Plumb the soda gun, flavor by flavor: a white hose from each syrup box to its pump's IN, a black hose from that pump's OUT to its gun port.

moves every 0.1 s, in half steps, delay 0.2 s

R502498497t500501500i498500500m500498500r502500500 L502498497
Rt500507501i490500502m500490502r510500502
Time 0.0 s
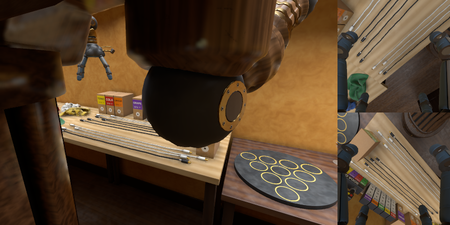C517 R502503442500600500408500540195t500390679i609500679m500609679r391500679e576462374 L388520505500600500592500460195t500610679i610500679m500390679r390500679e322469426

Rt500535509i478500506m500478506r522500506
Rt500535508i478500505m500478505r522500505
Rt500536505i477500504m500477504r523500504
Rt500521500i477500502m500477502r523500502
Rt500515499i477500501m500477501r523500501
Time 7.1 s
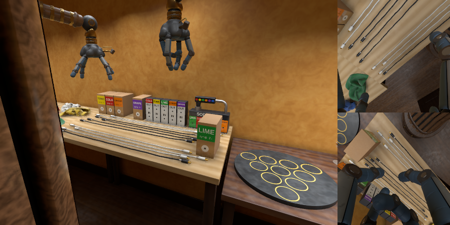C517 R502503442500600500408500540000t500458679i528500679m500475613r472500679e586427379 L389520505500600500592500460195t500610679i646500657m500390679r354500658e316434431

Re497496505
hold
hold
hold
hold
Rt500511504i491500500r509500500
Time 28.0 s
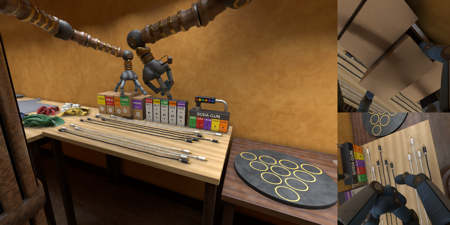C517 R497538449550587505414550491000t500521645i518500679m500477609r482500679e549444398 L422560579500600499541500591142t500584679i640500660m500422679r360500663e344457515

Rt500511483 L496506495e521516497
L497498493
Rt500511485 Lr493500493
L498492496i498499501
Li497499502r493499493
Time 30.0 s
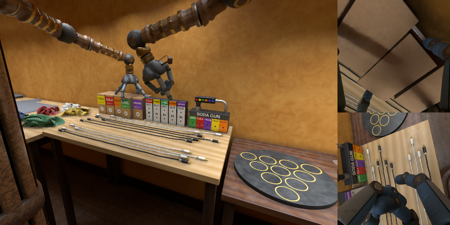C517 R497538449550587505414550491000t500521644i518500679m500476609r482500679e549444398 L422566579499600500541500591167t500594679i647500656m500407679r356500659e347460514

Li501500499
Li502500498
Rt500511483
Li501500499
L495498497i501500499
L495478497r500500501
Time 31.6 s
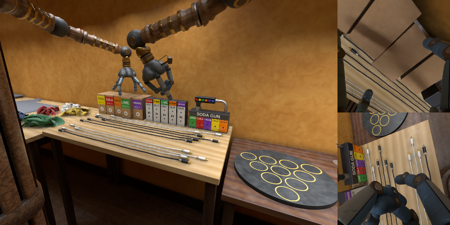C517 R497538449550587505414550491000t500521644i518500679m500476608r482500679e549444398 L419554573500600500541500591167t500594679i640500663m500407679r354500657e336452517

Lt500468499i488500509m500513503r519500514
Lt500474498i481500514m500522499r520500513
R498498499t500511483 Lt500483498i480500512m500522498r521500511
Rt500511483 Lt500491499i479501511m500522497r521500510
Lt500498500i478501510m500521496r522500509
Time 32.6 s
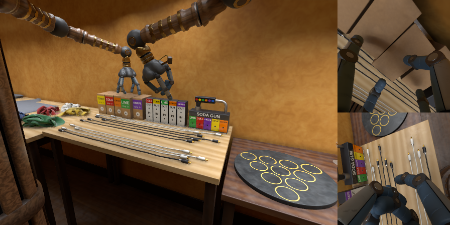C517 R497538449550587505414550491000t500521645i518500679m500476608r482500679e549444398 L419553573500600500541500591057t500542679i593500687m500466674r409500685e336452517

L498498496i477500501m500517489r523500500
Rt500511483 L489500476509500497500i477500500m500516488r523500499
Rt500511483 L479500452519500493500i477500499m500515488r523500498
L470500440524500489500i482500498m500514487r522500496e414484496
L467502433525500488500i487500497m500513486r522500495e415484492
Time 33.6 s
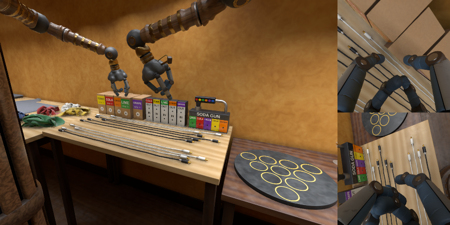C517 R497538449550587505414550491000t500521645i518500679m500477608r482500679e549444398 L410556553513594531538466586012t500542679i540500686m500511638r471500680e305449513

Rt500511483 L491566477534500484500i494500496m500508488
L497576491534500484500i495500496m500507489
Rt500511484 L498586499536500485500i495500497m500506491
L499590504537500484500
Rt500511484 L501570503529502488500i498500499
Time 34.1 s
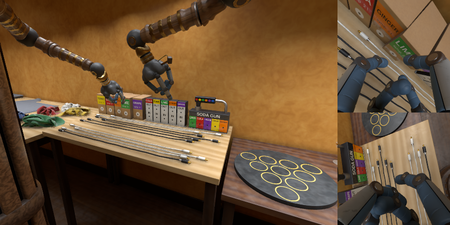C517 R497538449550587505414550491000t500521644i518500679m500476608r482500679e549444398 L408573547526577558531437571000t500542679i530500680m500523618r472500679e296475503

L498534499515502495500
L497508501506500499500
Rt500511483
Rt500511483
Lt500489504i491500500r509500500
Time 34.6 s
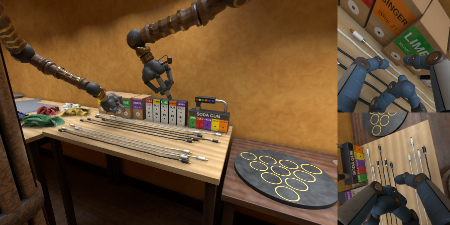C517 R497538449550587505414550491000t500521644i518500679m500477609r482500679e549444398 L408584548531565569526424559000t500542679i527500679m500526614r472500679e294488496

Rt500511484 Lt500484501
Lt500472490i491500500r509500500
Rt500511484 Lt500465480
Lt500468479
Lt500475482
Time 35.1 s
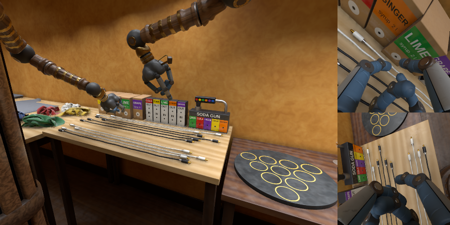C517 R497538449550587505414550491000t500521645i518500679m500476608r482500679e549444398 L408584548531565570527424559000t500520676i519500679m500526614r481500679e294488496

Rt500511483 Lt500479483
Rt500511483 Lt500481484
Lt500481478
Rt500511484 L499498497t500483477
Lt500486481
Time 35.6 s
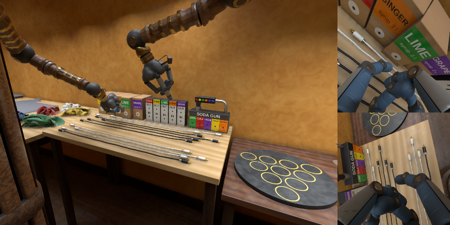C517 R497538449550587505414550491000t500521644i518500679m500477608r482500679e549444398 L408584548531565570527424559000t500483650i517500679m500524614r483500679e295488496

Rt500511484 Lt500487481
hold
L507500514
L520504546t500488482
Rt500511483 L525506557m500503501
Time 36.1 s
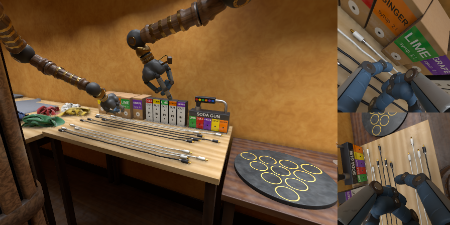C517 R497538449550587505414550491000t500521644i518500679m500477608r482500679e549444398 L409584549531565570527424559000t500480646i517500679m500523612r483500679e295488497

Rt500511483 L519504544
L511500527t500487482
Rt500511484 L508496520t500488482
L508496520t500488482
Rt500511485 L509498527i500503500
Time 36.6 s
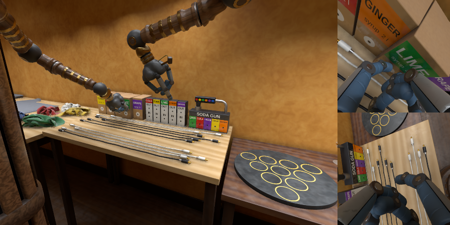C517 R497538449550587505414550491000t500521644i518500679m500476608r482500679e549444398 L414586559531565569527424559000t500480646i517498679m500522612r484498678e302487500

L511500531i500507499r497507501
L513500535t500488483i501511500r496512502
L511500534i502515500r495515503
Rt500511483 L506498528i503515502r493515504
Rt500511483 L503496514i505515503r492515504
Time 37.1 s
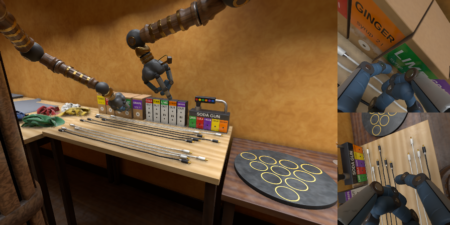C517 R497538449550587505414550491000t500521644i518500679m500477608r482500679e549444398 L416586564531566569527424560000t500480647i516499677m500523612r484499678e306486502

L499494509t500488481i502499502r498501501
L491492492i504498503r497501501
Rt500511484 L483492465t500488482i507496504r497500501
L473496439i505497502
L468496429t500488483i500500499r501499500
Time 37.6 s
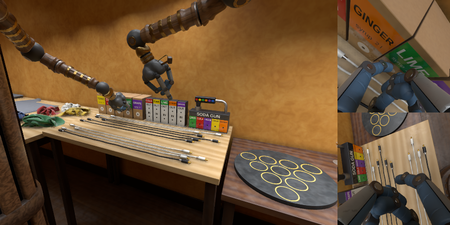C517 R497538449550587505414550491000t500521645i518500679m500476608r482500679e549444398 L414585562531565569527424559000t500480645i519499680m500523612r481501679e303486501

L474496445i497502498
Rt500511483 L487498472
Rt500511483 Lr501500499
L502500501
Rt500511484
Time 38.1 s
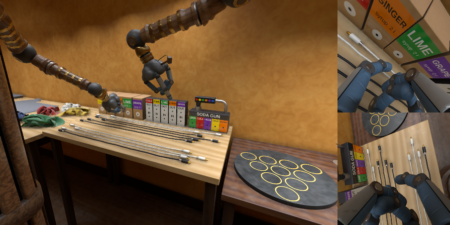C517 R497538449550587505414550491000t500521644i518500679m500477608r482500679e549444398 L409585551531565570527424559000t500480646i518500679m500523612r482500679e297488497

hold
R502502501t500511485 L493496496500496500500
R514522526501504491500t500511484 L468490498500480500500
R529544555499508483500 L442482500500464500500e487530477
R535554571500510478500t500511483 L430480502502456501500e485536471
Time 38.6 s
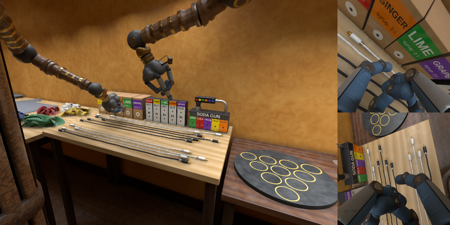C517 R499540451552585505415552492000t500521644i518500679m500477608r482500679e548445400 L407584551527565571523424561000t500480646i518500679m500523611r483500679e296489496

R537554575503510478500t500511483 L428480501503454499500t500488482e492532476
R538556570503508478500 L428480501503454499500t500488482e498530477
R537556567502508479500t500511484 L430480502503454502500e502532479
R535558566502508479500m500498505 L431480503503454502500t500488483
R534560565503508478500t500511484 L435486505502454501500t500488483
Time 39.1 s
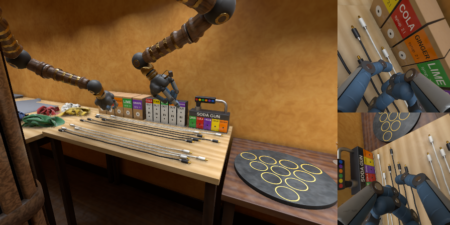C517 R509555471568574499426568499000t500521644i518500679m500476608r482500679e537455418 L386579552496564577496423564000t500480645i518500679m500523611r483500679e292497489

R533564560502508479500 L440492511502452501500
R530566553503506485500 L446500517502452501500
R525566545501504491500t500511483e450544536 L451512523503456502500
R521566540502502494500t500511483e454540530 L459524530504460505500t500488482
R519566536e456544524 L468538539504466505500t500488482
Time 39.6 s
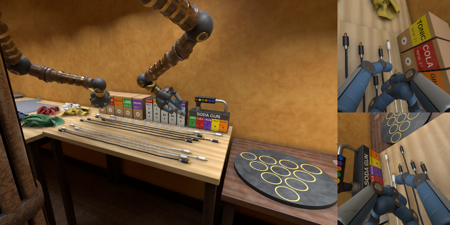C517 R518573487578562493438578504000t500521644i518500679m500477608r482500679e523468430 L370578556465563569471423556000t500480645i518500679m500522612r483500679e296505485

R518570531501500498500t500511484e455550518 L478550545505472503500
R518570531501502498500e450552518 L488554547505476503500t500488483
R516566527502502497500t500511485e449550516 L496554543503480502500t500488483
R509540515t500511484 L500532526
L500510507503498499500
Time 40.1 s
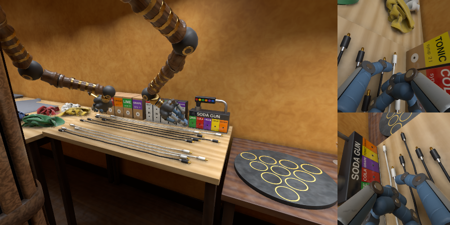C517 R523591496580559490441581506000t500521645i518500679m500476607r482500679e510481436 L363592568445560559460420544000t500480647i518500679m500523611r483500679e313511486

R499498497
Rt500511483 Lt500488482
Rt500511483 Lt500488482
R501500498
R503502499t500511484 L503498499t500488483
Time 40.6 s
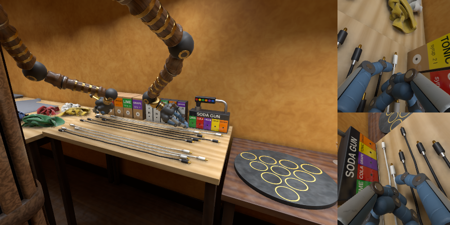C517 R523593497580559491441581506000t500521644i518500679m500477608r482500679e509482436 L363593569445559559459420543000t500480645i518500679m500523611r483500679e314512486

L503498499
Rt500511484
R499498497
hold
Rt500511483 Lt500488482
R508504503502502508500t500511483 L500504507493498496500t500488482
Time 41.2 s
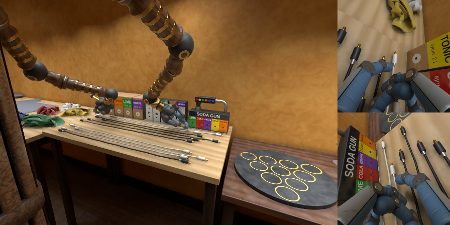C517 R524594497580559491441581506000t500521644i518500679m500477608r482500679e509482436 L364593569445559559459420543000t500480645i518500679m500522611r483500679e315512486

R522512510502504523500 L500512522483494486500
R529518510503504528500t500511484 L501518527482494481500t500488483
R523522508505504522500 L501522520485496483500t500488483
R512524503503502514500t500511485 L501524510490498489500
R504522501t500511484 L501524503
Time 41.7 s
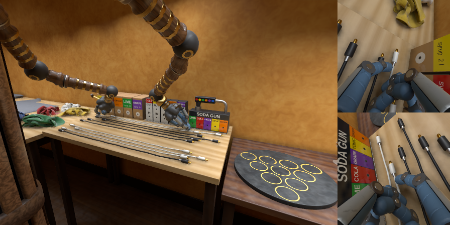C517 R528598499569572490429570510000t500521645i518500679m500476607r482500679e514482432 L364598574450571549449430550000t500480647i518500679m500523611r483500679e316511487

R499518497502506501500 L498518496500494500500
R497510493500520500500 L496508492500480500500t500488482
R498504489500530500500t500511483 L493504488500468500500i503495501
R497502486500532500500t500511483 L491504485500466500500i506490503
R499500480500528500500e475512512 L489502481500468500500i510485504
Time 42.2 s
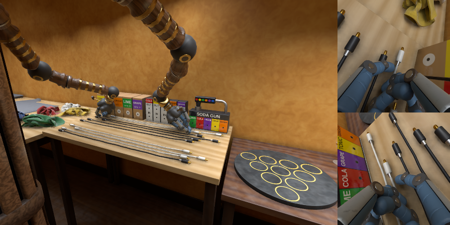C517 R528602499565573482429568520000t500521644i518500679m500477608r482499679e509486433 L363602573445573540441432544000t500480645i514505677m500523611r483500679e323512487

R503500473500518500500t500511484e492504504 L483502479500472500500t500488483i513485505
R510498473500510500500 L477500485500480500500i516485506
R519498479i500501500 L473500497502490501500i518489507
R525498483 L472502506t500488482i519493507
R527498489t500511484 L470504509500498500500i520500508
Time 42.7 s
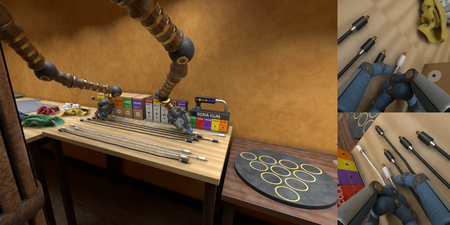C517 R530602493562573473433568531000t500521645i517500679m500476607r482499679e510487432 L359601571438573528434432531000t500480645i515494677m500522611r483500679e327512488

R525498490t500511483 L469506511i518506507
R524498489i500499500 L469506511i512511505
R517498489 L474504507t500488483i503511502
Rt500511484 Li492506498
Rt500511485 Li491504498
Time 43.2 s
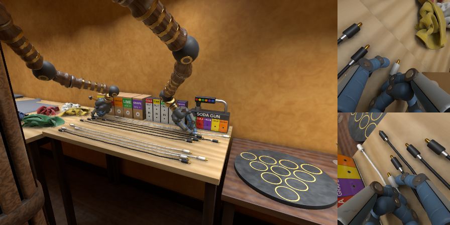C517 R536602491562574472433568530000t500521644i517500679m500476607r483500679e514487429 L352602574437573527434432531000t500480646i531506684m500523611r483500679e324511488

Rt500511484 Lr500499501
Lr499499501
hold
Rt500511483 Lr499498501
R501498496t500511483
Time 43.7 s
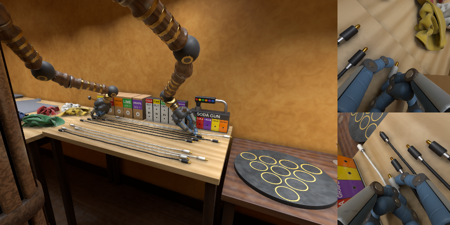C517 R536602491562573472433568530000t500521644i517500679m500477608r483500679e514487429 L352602574438573528434432530000t500480646i522509682m500523611r483500679e324512488

L501498496r499497501
Rt500511484
Rt500511485 Lr499497500
Lt500488482r499497499
Li498496498
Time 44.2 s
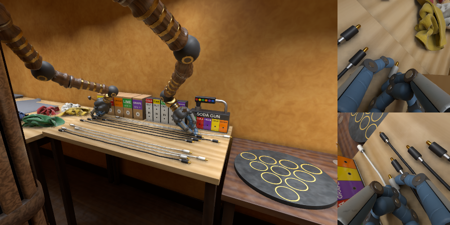C517 R537602490562573472433568530000t500521645i517500679m500476607r483500679e514486429 L352602573437573528434432530000t500480645i522509682m500522611r482500680e324512488

Li496492497r500498498
Rt500511483 Li496492497
Lt500488483i498494499r501499500
Lr501500501
Rt500511484 Lr502501502
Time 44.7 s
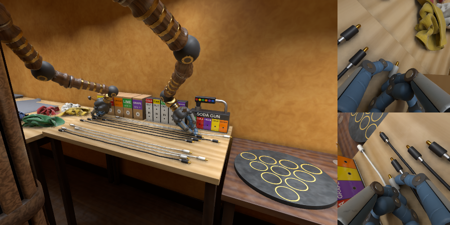C517 R537602490562573472433568530000t500522644i517500679m500477607r483500679e514486429 L352602573438573528434432530000t500480646i518501679m500523610r483499677e324512488

Rt500511484 L497498498r502502502
Lt500488482i499500499r501503502
Lr500502501
Rt500511483 Li498500498r498500500
Lt500488483r496498499
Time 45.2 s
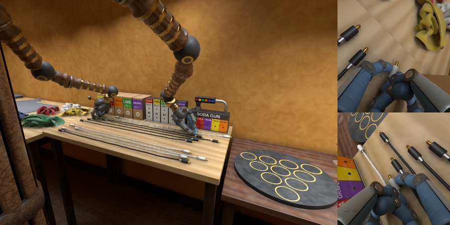C517 R537602490562573472433568530000t500521644i517500679m500477608r483500679e514486429 L352602573438573528434432530000t500479645i517500679m500523611r484502680e324512488

Lr491496500
Rt500511484 Li500499500r491495500
Rt500511484 Li501500501r494495499
Rt500511484 Lt500488482r499495500
Lr505497500
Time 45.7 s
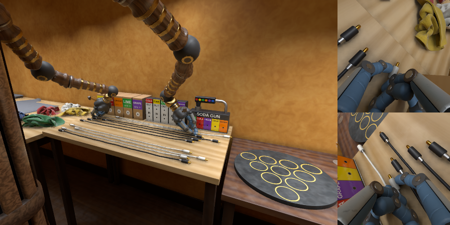C517 R537602490562573472433568530000t500521645i517500679m500476607r483500679e514486429 L351602573437573528434432530000t500479645i516500678m500522611r477499679e324512488

Lr509498499
Rt500511483 Lr509500499
R501500498496506492500 L498502499501490506500t500488483r509501499
R503502499491514485500 L499502502504476512500r508503499
R499508502490512479500t500511484 L502508501508478520500i499500500r505503500
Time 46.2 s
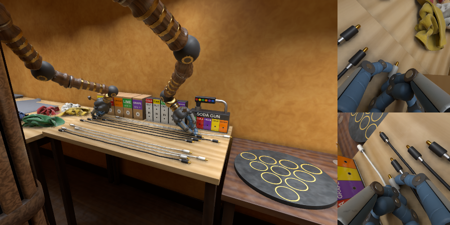C517 R537602490563572470435570531000t500522644i517500679m500477607r483500679e512487430 L351602573436572526434430528000t500479646i518500679m500523610r485499678e326511488

R496510499490504479500t500511485 L504512498510490525500i498498500r501503500
R497508498493500486500i500501500 L501510496507498519500i497494499r496501500
Rt500511484i500502500r498503501 Li496490499r491499501
Ri499503499r499502500 Li496488498r491497501
Rt500511482i499503499r499501500 Li497487498r492496500
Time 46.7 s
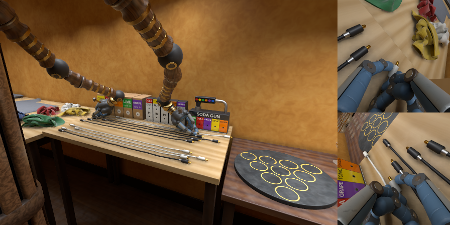C517 R537602491570560462447580529000t500521645i518500679m500476607r483499679e497493437 L351602574423560523442420518000t500480646i517502679m500523611r483502680e344509490

Li501488500r501499499
Rt500511483 Li505492501r505499498
Rt500511484i498501500 Li508494503r511500498
Ri498500500 L498508496501500503500i500499502r515500494
Li483501491r519501489
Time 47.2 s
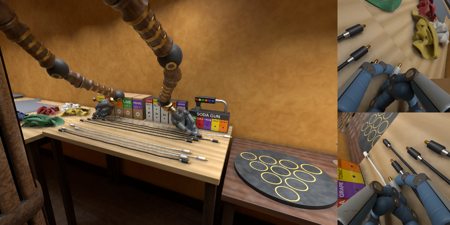C517 R537603491570561462447580529000t500521644i518501679m500476607r483499678e498493437 L352602574424560523442420518000t500480646i514498677m500523611r481500679e344509490

Ri498499500 Li481502487
Rt500511483r499501502 Li481501487
Ri499499499r498502502 Lr516499490
Rr497503503
Rt500511484i500499498
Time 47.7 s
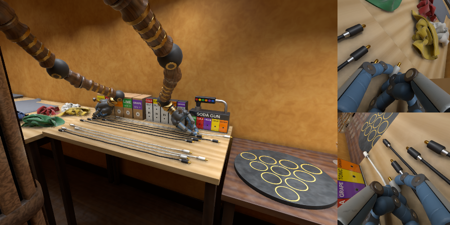C517 R537602491570561462447580529000t500521644i517500679m500476607r484499679e498493437 L352602574424561523442420518000t500480646i514499677m500524610r484501678e343509490

R499506494i501500498r496504502 L498508496
Rr495504501
Ri500501500r494505501
Rr496503500
Rt500511483i499501501r498501500
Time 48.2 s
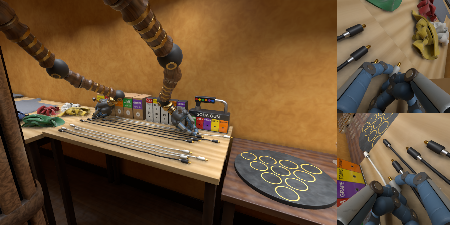C517 R537602490570560462447580529000t500521644i518500677m500476607r483500679e498493437 L351602574424561523442421518000t500480646i513499677m500523611r484501678e343509490

Rr500500501
Ri491500499r509500499
Rt500511484i481500488r519500488
Ri481500488r519501488
Rt500511485r519502489
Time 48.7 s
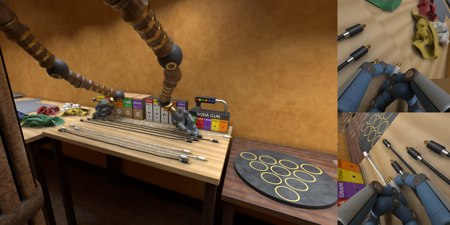C517 R537603490570560462447580529000t500521644i515500679m500476607r485499679e498493437 L351602574424561523442421518000t500480646i513499677m500523611r484501678e343509490

Ri482500490r518502490
hold
Rt500511483
hold
hold
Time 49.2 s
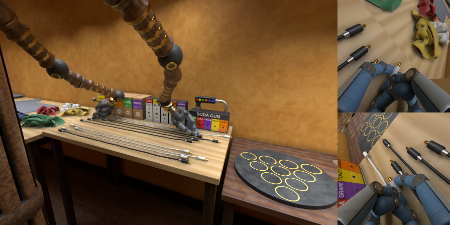C517 R537603490570561462447579529000t500521644i515500678m500476607r486499678e498493437 L352602574424561523442420518000t500480646i513499677m500524610r484501678e343509490

hold
R497490498 L502492494
R494474498 L504476493
R493454500e520470506 L503456495
R495438497 L502438494
R491428492501494503500 L499426487499506497500e446486513
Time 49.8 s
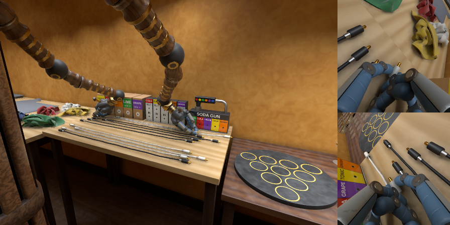C517 R537599491570560462447580528000t500521642i515500678m500476607r486500678e502489437 L352599574423560523443420518000t500480646i513498677m500523610r484501678e339509491

R488424485503488507500 L498422482497512493500e425488508
R488418482503486509500 L495418478496516492500e421482508
R487412480502484511500 L495412475494518491500e416466515
R485408478503482514500 L494406472493520488500e415462513
R477406477503478517500 L494396470492522487500e414464503
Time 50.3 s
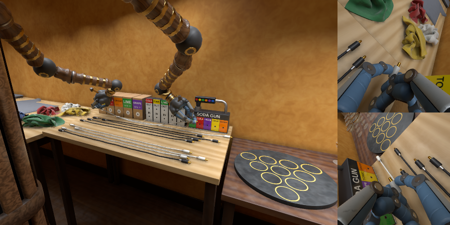C517 R534579489570565471440576525000t500521644i515501678m500476606r486500678e522472429 L353579570429564529441423525000t500479645i513498677m500523610r484501678e316504492

R467404481503476517500 L493386467490524486500e416466497
R448412488503470514500 L496404462492532487500e422470492
R430428494502460511500 L499436458494538491500e426474485
R410452506500454507500 L500464464496544495500
R398474517499452502500 L500484471497546498500
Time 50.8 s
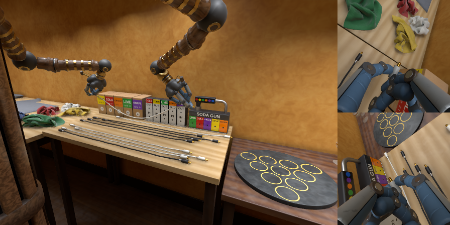C517 R524555485566575491426567510000t500522643i515501678m500476607r486500678e536453419 L353554561447574541441433546000t500479645i513498677m500523610r484501678e292496490

R389492523498450499500 L499494476497548501500
R384500524500450500500e462492551 L502498475500548500500
R382502523500450500500e462488551 L501498472500546500500
R385500523500448500500e458490549 L503500471498548499500
R386502524499448502500e459494545 L501502472498548499500e435474460
